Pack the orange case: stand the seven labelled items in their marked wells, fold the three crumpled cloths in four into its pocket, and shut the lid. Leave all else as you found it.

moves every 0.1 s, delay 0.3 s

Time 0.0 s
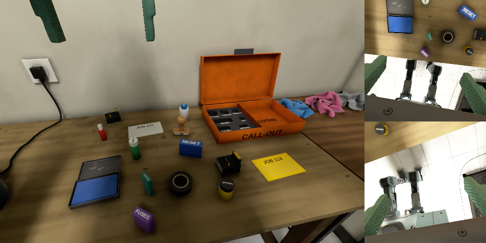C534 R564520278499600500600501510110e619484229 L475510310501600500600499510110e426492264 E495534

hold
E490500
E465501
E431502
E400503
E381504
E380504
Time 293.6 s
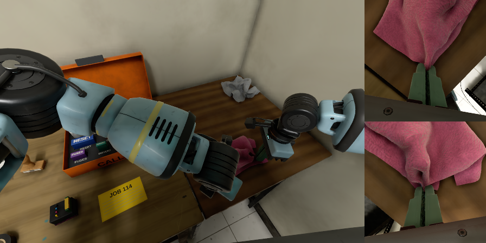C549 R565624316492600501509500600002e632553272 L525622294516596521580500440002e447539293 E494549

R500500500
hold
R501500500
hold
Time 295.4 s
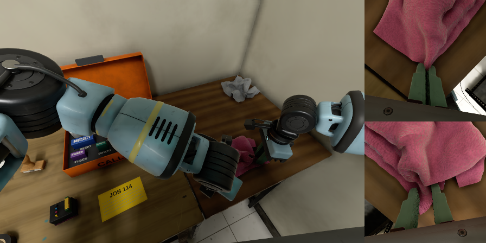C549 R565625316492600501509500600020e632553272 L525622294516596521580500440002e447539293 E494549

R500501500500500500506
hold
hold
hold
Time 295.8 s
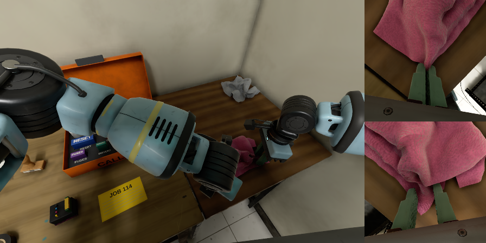C549 R565625316492600501509500600030e632553272 L525622294516596521580500440002e447539293 E494549

R500495500500499500500
R501490500500498500500
R501486500500495501500
R500484500500492502500
R501484500500489503500
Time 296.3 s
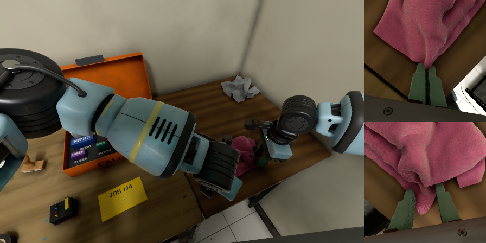C549 R565625316492600501509500600031e632553272 L525622294516596521580500440002e447539293 E494549

R503485499500487503500
R503487499500486504500
R503489499499486504500
R503492500499488503500
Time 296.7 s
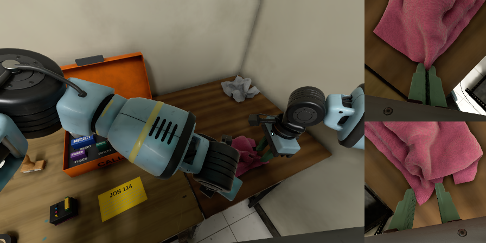C549 R565618316490599500497500600031e633551271 L525622294516596521580500440002e447539293 E494549

R502493500500490502500
R501495500500492502500
R501497499500494501500
hold
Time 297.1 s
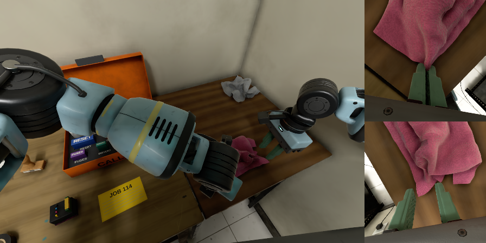C549 R567614316485599496477500597031e635550269 L525622294516596521580500440002e447539293 E494549

hold
hold
R500501500500504500500
R499501500500509501500
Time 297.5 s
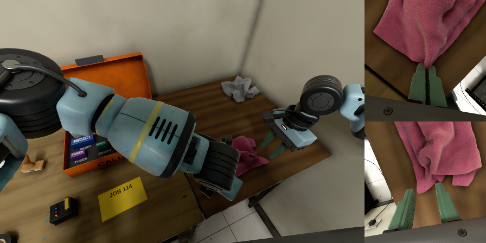C549 R567612315484599495469500595031e635549268 L525622294516596521580500440002e447539293 E494549

R499502499500514501500
R499502498500516501500
R499502498500518501500
R499502499500518501500e504496495
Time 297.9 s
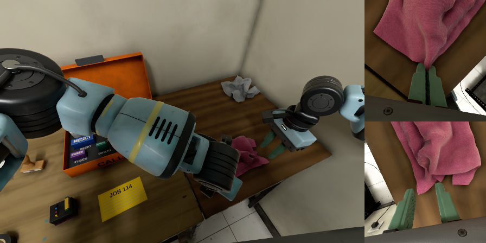C549 R567612315483598496475499597031e636549267 L525622294516596521580500440002e447539293 E494549

R499503499500518501500
R499502499501519501500
R499502498501519501500
R499503498500518501500
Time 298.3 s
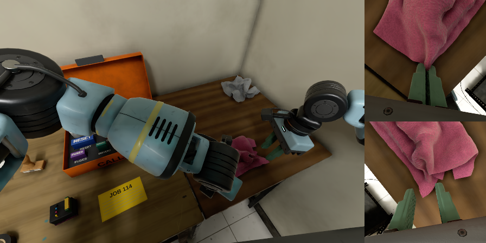C549 R567613314481598501501499600031e637549265 L525622294516596521580500440002e447539293 E494549

R499503499500518501500
R499503498500518501500
R500502498500518501500
R500502498500518501500
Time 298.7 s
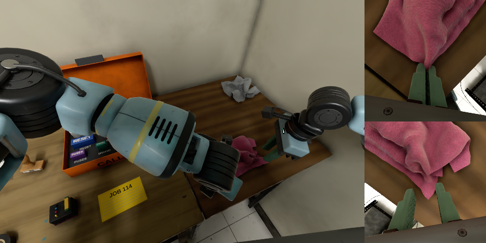C549 R566614314481598507529499596031e638549263 L525622294516596521580500440002e447539293 E494549

R499503499500519501500
R499503499500519501500
R499502498500518501500
R500502498501518501500
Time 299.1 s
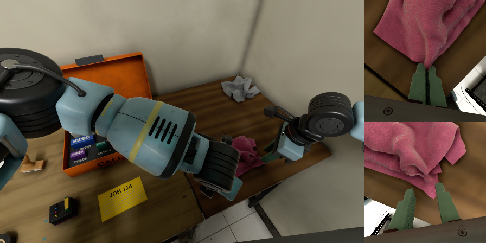C549 R566615313482598513554499584031e639550262 L525622294516596521580500440002e447539293 E494549

R500503498501516501500
R500502499500514501500
R500501499500511501500
R500501499500507500500
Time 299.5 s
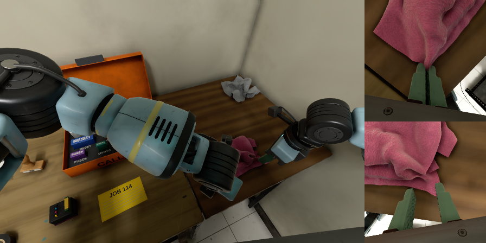C549 R566616312485597518575499566031e639551261 L525622294516596521580500440002e447539293 E494549

R500501499500504500500
hold
hold
hold
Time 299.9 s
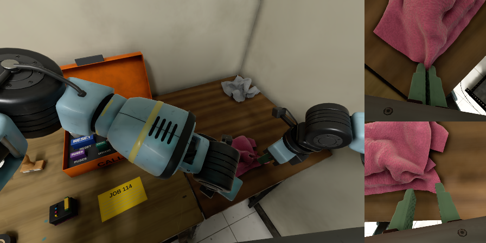C549 R566617312487597521585500552031e639552261 L525622294516596521580500440002e447539293 E494549

R500503501499500499500
R500505501497501499500e497498506
R500508501496503498500
R501509501496504498500
R501510501496504497500
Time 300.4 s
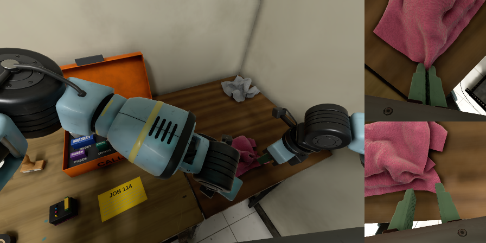C549 R566618312488597520586500551031e639552262 L525622294516596521580500440002e447539293 E494549

R500510501496503497500
R500508501497502498500
R500505501498502499500
hold
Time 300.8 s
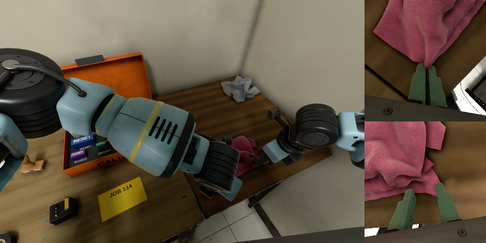C549 R566622313492599515588500547031e637553266 L525622294516596521580500440002e447539293 E494549

hold
hold
R500501500
R500502500
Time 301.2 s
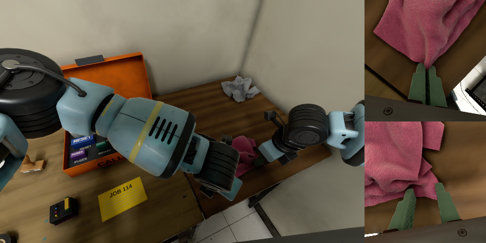C549 R566624313494599512590500544031e635554268 L525622294516596521580500440002e447539293 E494549

R500503500
R500503500
R500504500
R500504500
R500503500
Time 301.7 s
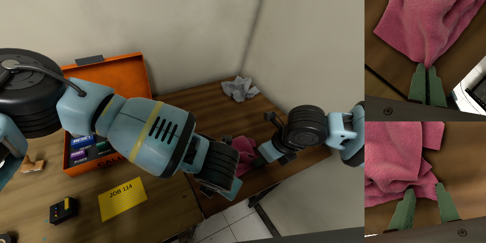C549 R566625313494599512590500544031e635554268 L525622294516596521580500440002e447539293 E494549

R500503500
R500504500
R500504500
R500500500
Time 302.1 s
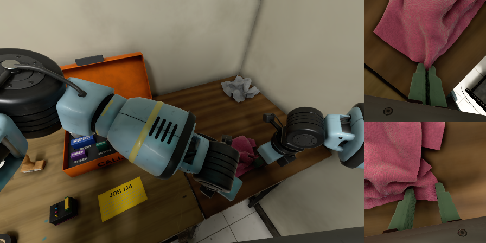C549 R566626313494599512590500544031e635554268 L525622294516596521580500440002e447539293 E494549

hold
hold
hold
hold
hold
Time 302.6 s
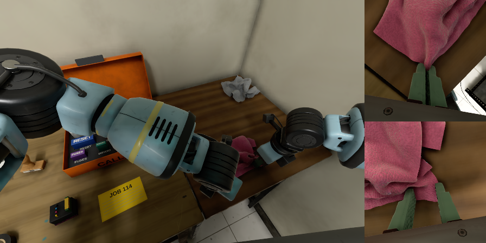C549 R566627313494599512590500544030e635555268 L525622294516596521580500440002e447539293 E494549

R500500499
R501501497
R503501495
R503501493
R503501493
R504502494
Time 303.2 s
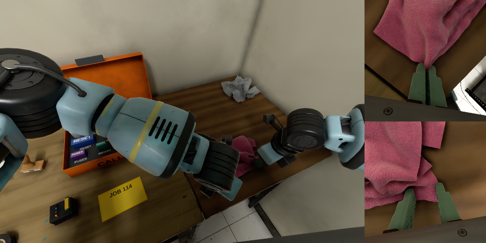C549 R566627312494599512590500544031e635555268 L525622294516596521580500440002e447539293 E494549

R504502494
R504502493
R504502493
R504502493
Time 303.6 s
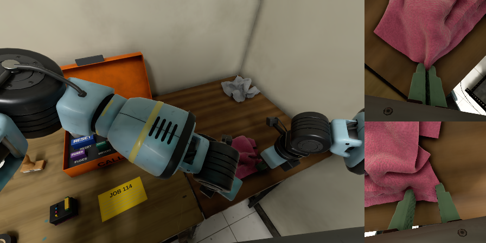C549 R568627310494599512590500544030e637554265 L525622294516596521580500440002e447539293 E494549

R503502494
R502502496
hold
hold
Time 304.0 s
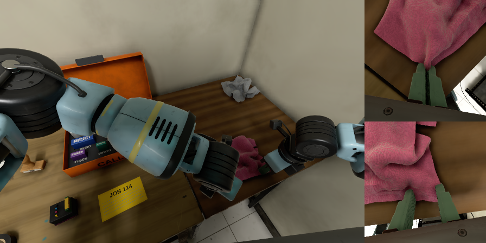C549 R569627307494599512590500544031e638554263 L525622294516596521580500440002e447539293 E494549

R500499500500500500500
R500496500500499500500
R500492501500498500500
R500489501500495500500
R499487501500491501500
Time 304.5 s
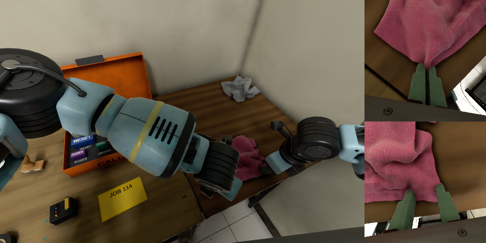C549 R569627306494599512590500544031e639554262 L525622294516596521580500440002e447539293 E494549

R499490501500487501500
R499494501500484500500
R500496501500483500500
R500496501500483500500
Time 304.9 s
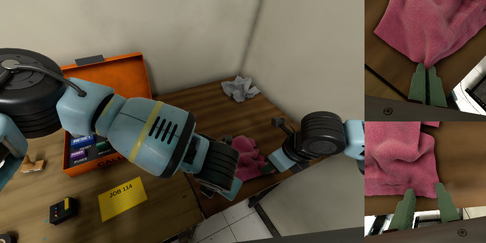C549 R569622307493599512586500551031e639552261 L525622294516596521580500440002e447539293 E494549

R499497502500483500500
R499497503500483500500
R499497503500483500500
R499497503500483500500
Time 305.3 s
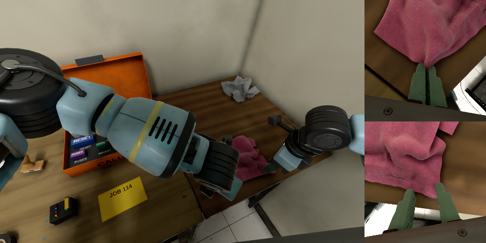C549 R569620307490599509571500571031e640552261 L525622294516596521580500440002e447539293 E494549

R499498502500483500500
R500499502500483500500
R500499502500483500500e499496503
R500499502500483500500
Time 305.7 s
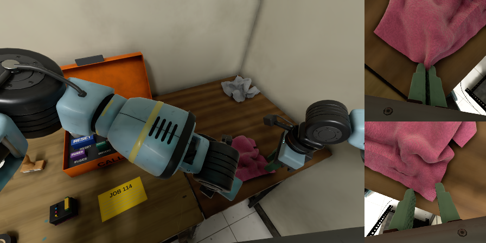C549 R569619308488599506550501587031e639551261 L525622294516596521580500440002e447539293 E494549

R499499502500483500500
R499499502500483500500
R500499501500483500500
R500499501501483500500
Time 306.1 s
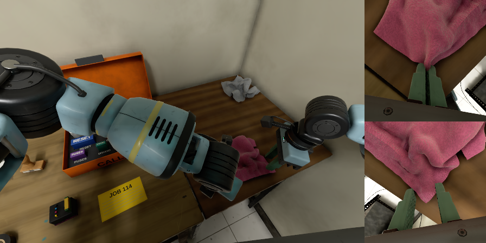C549 R569618309487599503526501597031e639550263 L525622294516596521580500440002e447539293 E494549

R500499502500483500500
R500499502500483500500
R500499502500484500500
R500499501500487500500
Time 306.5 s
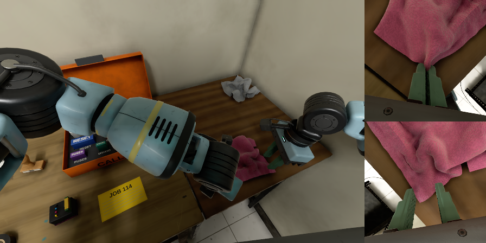C549 R568618309486599500500500600031e638550264 L525622294516596521580500440002e447539293 E494549

R500499500500490500500
R500500500500493500500
hold
hold
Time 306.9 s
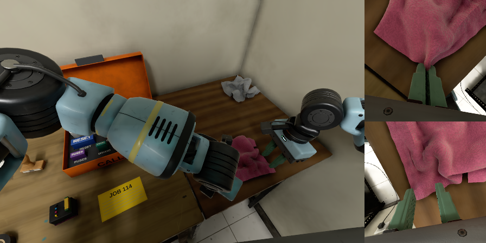C549 R568617310487599496477500597031e637551265 L525622294516596521580500440002e447539293 E494549

hold
R500502500
R500505500
R500509500
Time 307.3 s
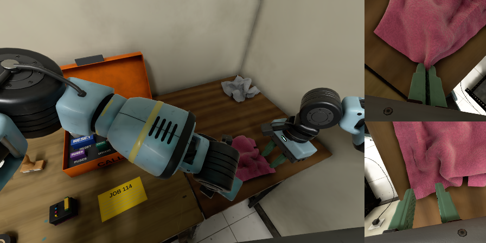C549 R568617310487599495470501596031e637551266 L525622294516596521580500440002e447539293 E494549

R500510500
R500511499
R500511499501500500500
R500508500
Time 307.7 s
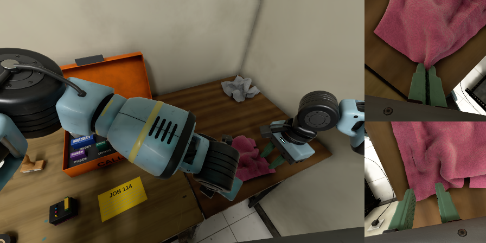C549 R568620310487599495471500596031e637551266 L525622294516596521580500440002e447539293 E494549

R500505500
hold
hold
hold
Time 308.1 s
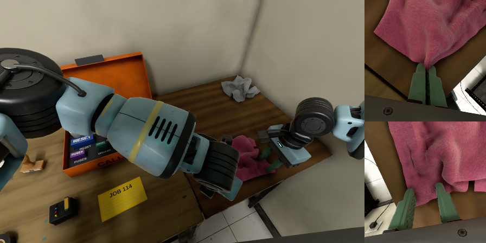C549 R568624310487599496471500596031e636553266 L525622294516596521580500440002e447539293 E494549

R500501500
R500502500
R500503500
R500503500e499496502
R500504500e499497502
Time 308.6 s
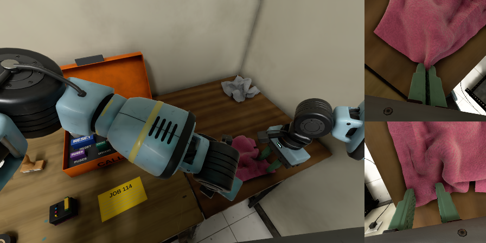C549 R568624310487599496471500596031e636553266 L525622294516596521580500440002e447539293 E494549

R500503500
R500504500
R500503500
R500504500
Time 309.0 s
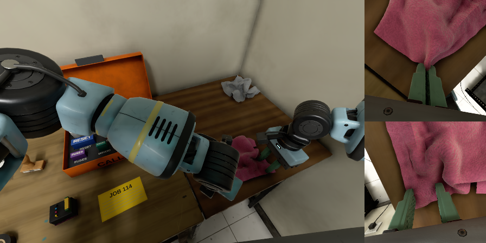C549 R568626310487599496471500596031e636552266 L525622294516596521580500440002e447539293 E494549

R500500500
hold
hold
hold
hold
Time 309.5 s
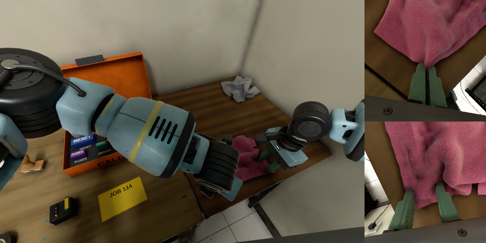C549 R568626310487599496471500596030e636553267 L525622294516596521580500440002e447539293 E494549

hold
R500500500500500500493
R500501500
R500502500
R500503500
R500503500500500500493
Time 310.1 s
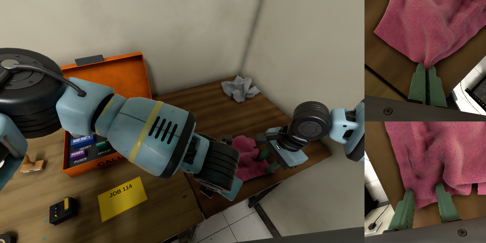C549 R568626310487599496471500596025e636553267 L525622294516596521580500440002e447539293 E494549

hold
R500503500500500500494
hold
R500503499500500500496
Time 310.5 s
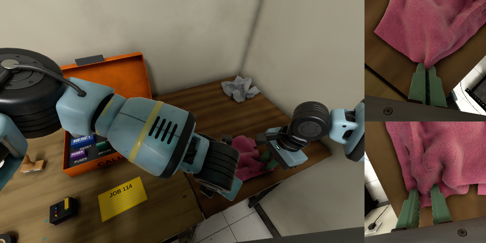C549 R568627310487599497471500596017e636553267 L525622294516596521580500440002e447539293 E494549

hold
R500503499499500501497
hold
hold
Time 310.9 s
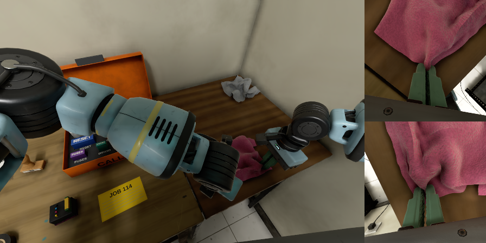C549 R568627310487599497471499596005e636553267 L525622294516596521580500440002e447539293 E494549

R500504500
hold
R500503499500500500504
hold
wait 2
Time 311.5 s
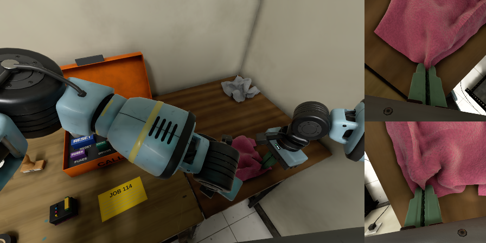C549 R568627310486599496471500596002e636553267 L525622294516596521580500440002e447539293 E494549

hold
R500497500499500500500 L500495500500501499500
R500490500498500499500 L501489499500501498500
R500480500498501499500 L501482499500502497500
R500473500497501499500 L501478499500503497500
R501471500496501499500 L501476499499503497500
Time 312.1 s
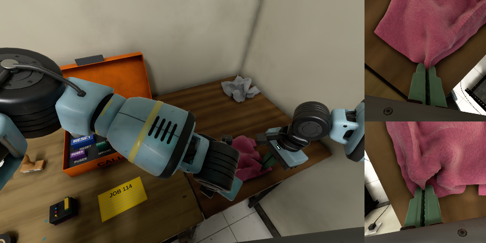C549 R568626310486599496471500596002e636553266 L525621294517596521580500440002e446538293 E494549

R501471501 L502476498499502496500
R501471500497501499500 L502475498499502496500e490485498
R500471500496501499500 L502475497499503496500
R500471500496500500500 L502475497499503495500
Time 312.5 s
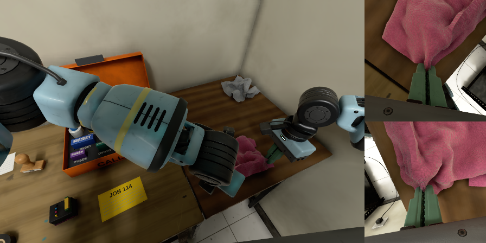C549 R568616310488599492472504596002e636550267 L526612293522595520577496437002e443534293 E494549

R501472499496500500500 L502475497499502495500
R502471499496501499500 L503473497499502496500
R502471499496501499500e498488503 L504473496500503496500
R502471498496501500500 L503473495500503495500
